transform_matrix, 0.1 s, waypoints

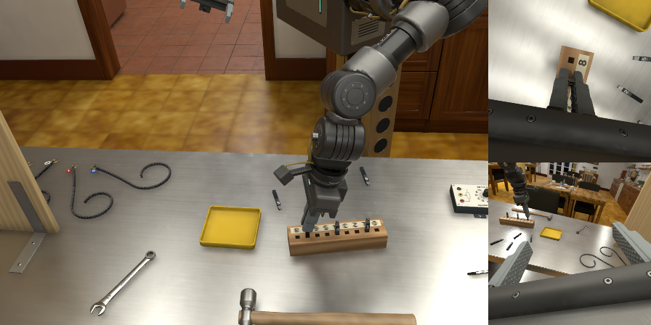R 442 1 303, 50 87 -7, 81 -43 40, 110. L 520 595 76, 23 -11 -97, -43 -90 0, 7. Camera 873 1135 771, -31 -71 -63, -88 46 -9
right matrix: -0.318 0.808 0.496 0.442 0.256 -0.431 0.865 0.001 0.913 0.402 -0.070 0.303; gripper: 0.110
left matrix: 0.872 -0.430 0.233 0.520 -0.416 -0.903 -0.109 0.595 0.257 -0.002 -0.966 0.076; gripper: 0.007

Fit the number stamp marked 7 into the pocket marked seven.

left matrix: 0.873 -0.426 0.238 0.521 -0.412 -0.905 -0.108 0.595 0.261 -0.003 -0.965 0.068; gripper: 0.000
